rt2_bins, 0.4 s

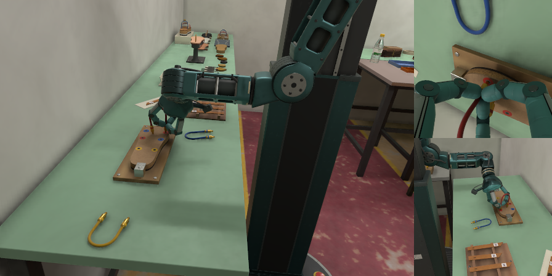R -72 -416 52, -36 -34 -87, 90 -36 -23, 4, tips 0 -11 138, 6 4 135, -11 7 138. Base. Camera 757 -250 458, -89 -4 -46, -8 100 6

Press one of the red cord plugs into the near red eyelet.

0 128 128 126 128 128 128 255 128 128 128 128 128 128 128 128 128 128 128 128
